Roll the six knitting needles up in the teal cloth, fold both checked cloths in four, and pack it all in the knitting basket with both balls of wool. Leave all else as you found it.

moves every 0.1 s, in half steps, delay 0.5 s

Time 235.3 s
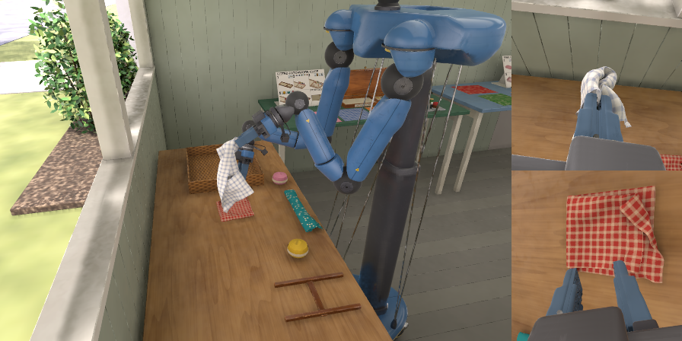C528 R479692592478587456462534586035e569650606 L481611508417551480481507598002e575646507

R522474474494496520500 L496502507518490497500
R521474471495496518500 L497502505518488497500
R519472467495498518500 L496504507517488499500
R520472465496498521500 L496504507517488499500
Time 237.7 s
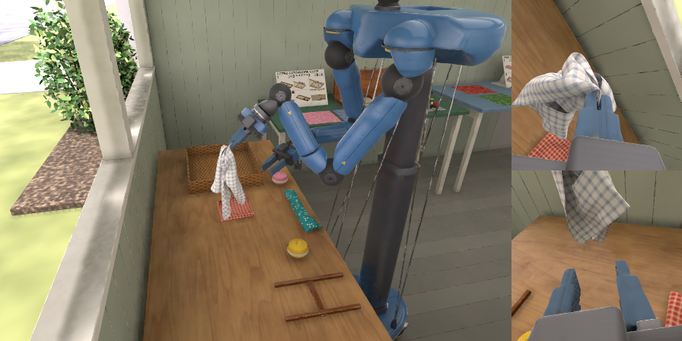C528 R507657546428532439435501576039e615641627 L475617515430569484435445553002e562641511

hold
hold
hold
hold
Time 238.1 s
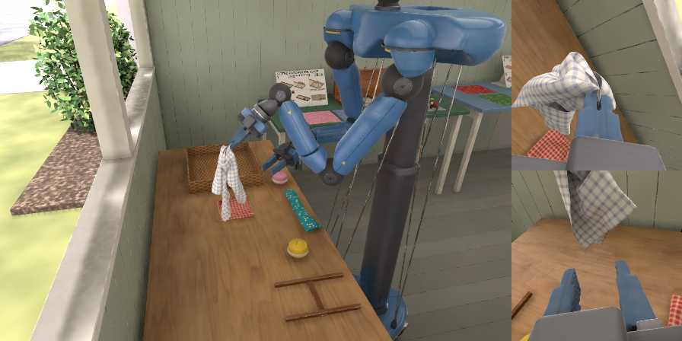C528 R507657545428531438435500576039e614641628 L475617515430570485434445552002e562641511

hold
hold
hold
hold
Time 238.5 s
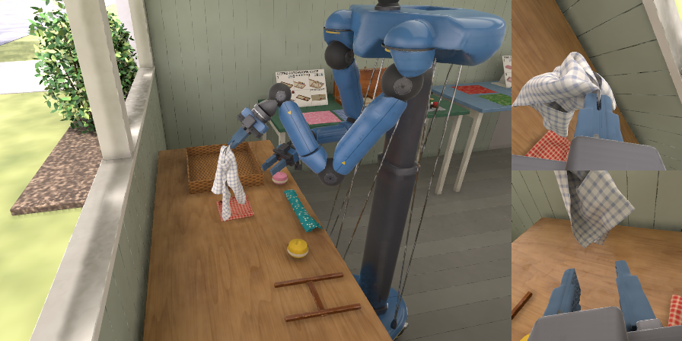C528 R507657545428531438435500576039e614641628 L475617515430570485434445552002e562641511

hold
hold
hold
hold
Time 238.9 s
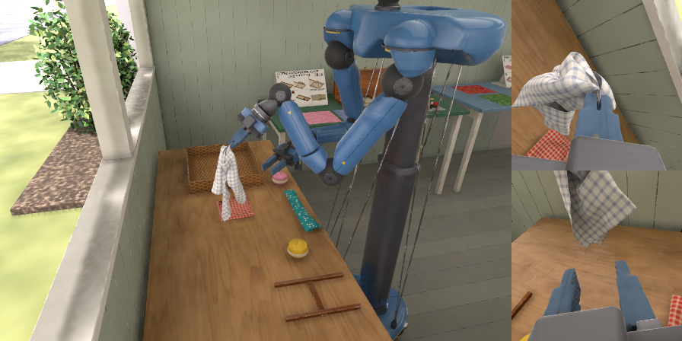C528 R507657545428531438435500576039e614641628 L475617515430569485434445552002e562641511

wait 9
R496500500501496506500
R486500500503492509500
R478498500503490514500
R473498502505486518500
R467498503508484522500
R464498501507482526500
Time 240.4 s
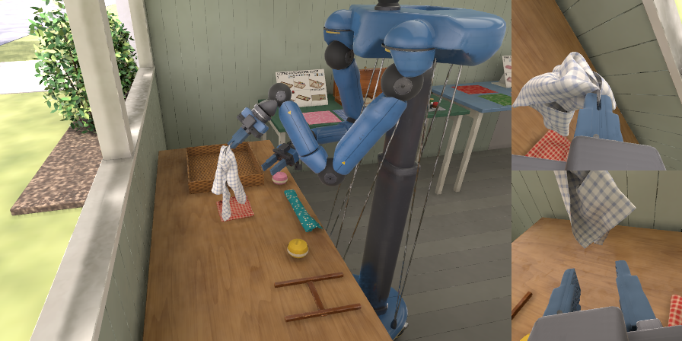C528 R507657545428531438435500576039e614641628 L475617515430569485434445552002e562641511

R461498501506480528500
R460496503506480528500
R458496502509480527500
R460498500509480527500
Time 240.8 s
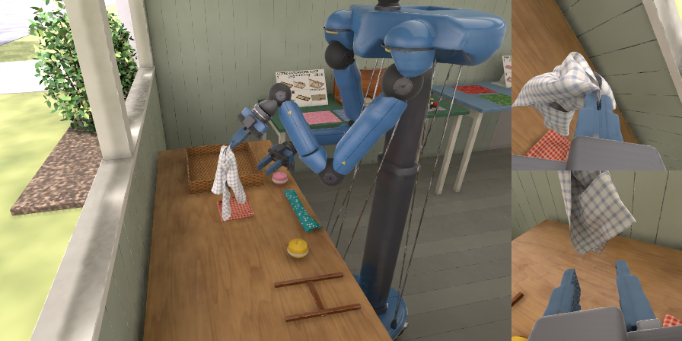C528 R501657545431525432429489569039e614643622 L475617515430569485434445552002e562641511

R460498500507480526500
R460498500506482523500
R461498501506486520500
R465500499504488517500
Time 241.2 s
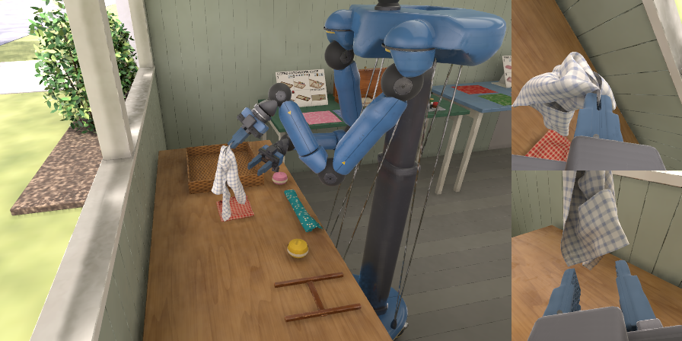C528 R493656546437514423423471557039e608646612 L475617515430569485434445552002e562640511

R468500498502492511500
R472502496503494507500
R476502489
R478500483
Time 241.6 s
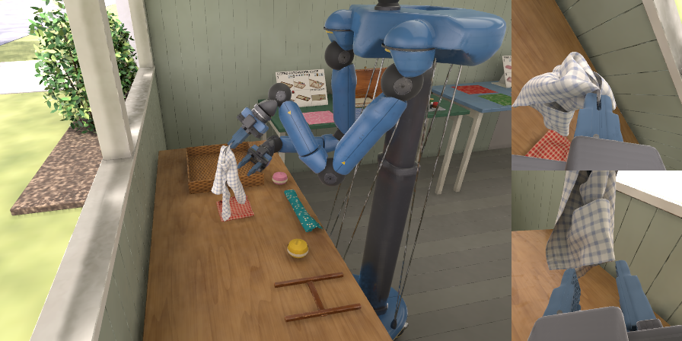C528 R483656546447507416423453544039e595650606 L475617515430570485434445552002e562640511

R479500474
R483502468
R485502464
R488502466
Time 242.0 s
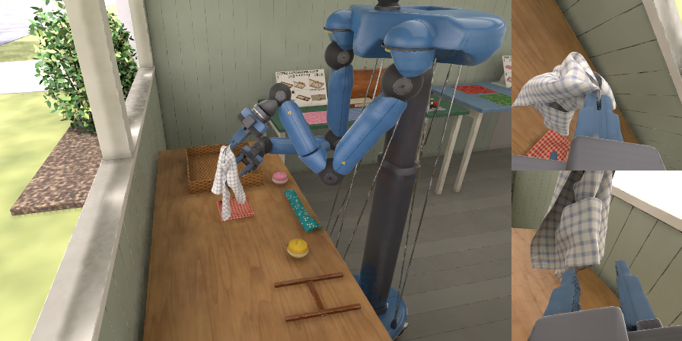C528 R476656545452505412425446538039e585651604 L475617515430570485434445552002e562641511

R491500473
R493500481
R497500491
hold
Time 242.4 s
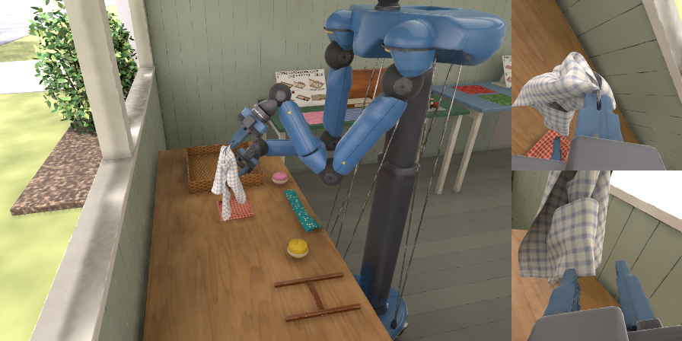C528 R472656539452505412425446538039e580651604 L475617515430570485434445552002e562641511

hold
hold
hold
hold
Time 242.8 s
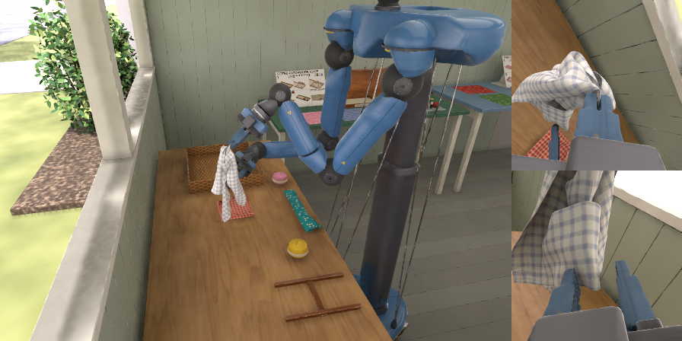C528 R470657533452505413425446538039e576651603 L475617515430570485434445552002e562641511

hold
hold
hold
hold
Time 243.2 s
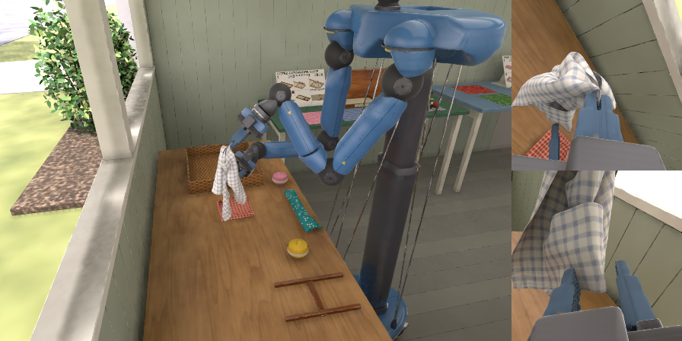C528 R470657533452505413425446539039e576651603 L475617515430570485434445552002e562641511

hold
hold
hold
hold
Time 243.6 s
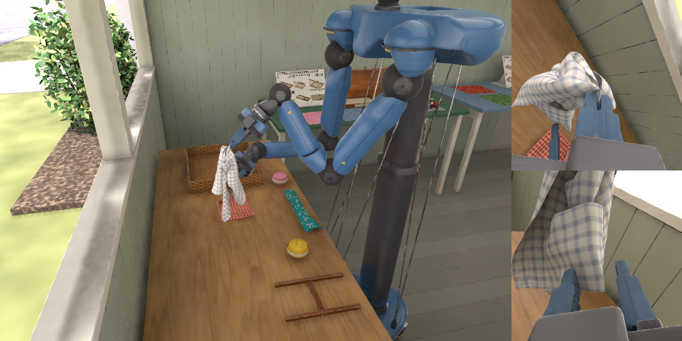C528 R470657533452505413425446538039e576651603 L475617515430570485434445552002e562641511

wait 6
R507500514
R514498530
R520496544
R525496547
R526498541
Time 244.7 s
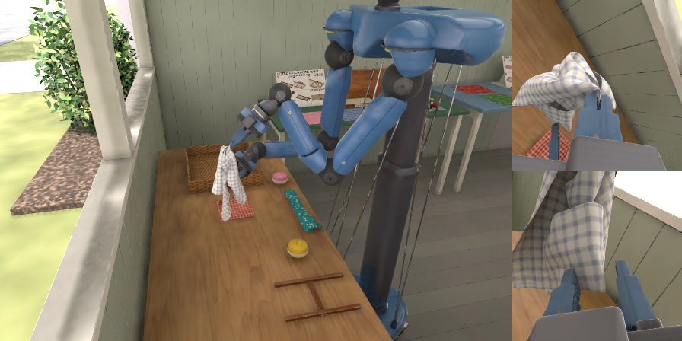C528 R470657533452505413425446538039e576651603 L475617515430570485434445552002e562641511

R525498531
R525500516500504500500
R525504502498508499500
R527510491495514497500
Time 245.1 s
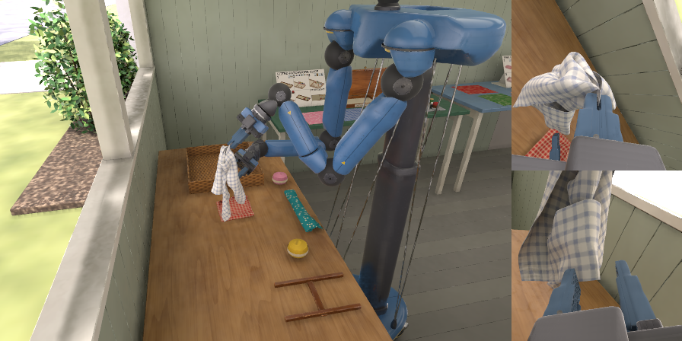C528 R472656539452505413425446538039e580651604 L475617515430570485434445552002e562641511

R529514485493518496500
R529516481493524496500
R529520478494528494500
R526522474493530493500
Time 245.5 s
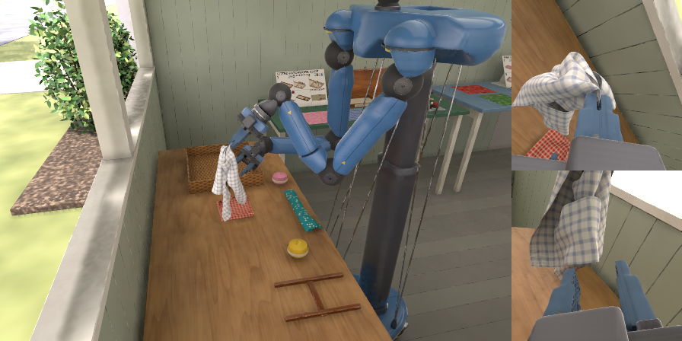C528 R478656546451505413425446539039e587651604 L475617515430570485434445552002e562641511

R523520475492532495500
R517518480493528496500
R508514491496516495500
hold
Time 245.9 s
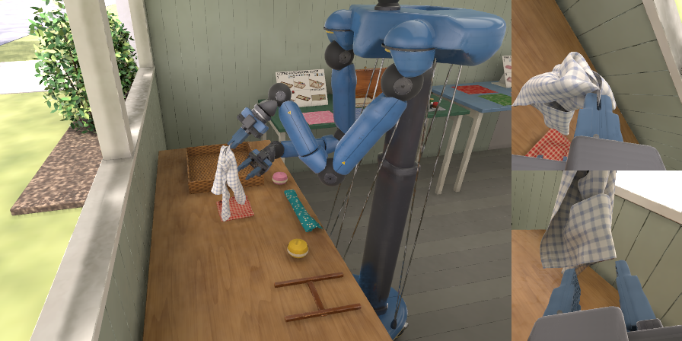C528 R484659543439503421430451552039e597649608 L475617515430570485434445552002e562640511

hold
hold
hold
hold
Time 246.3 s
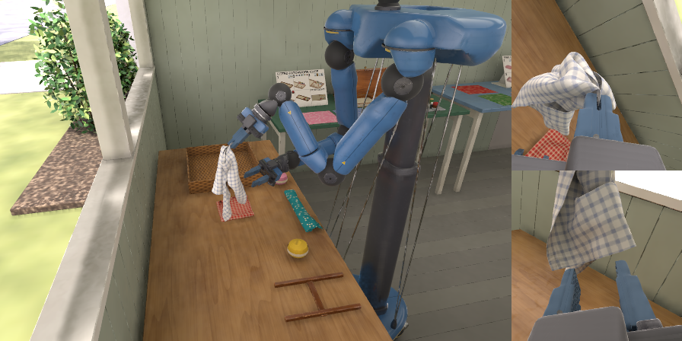C528 R489663538423502436442457569039e601648617 L475617515430569485434445552002e562640511

R504494486500494500500
R510490473498490499500
R513492473497488498500
R512494474498488496500
